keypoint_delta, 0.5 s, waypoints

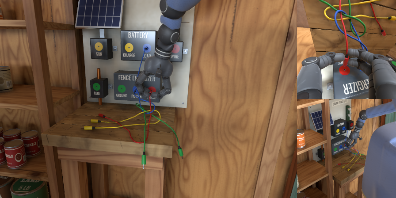R 10 232 812, -23 93 27, -97 -25 6, 5, tips 0 -15 158, 15 10 159, -15 13 160. Camera 1093, 1 29 96, 100 -2 0

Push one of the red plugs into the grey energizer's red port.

R498500503496500498505502497t500516490i500487493m500485492
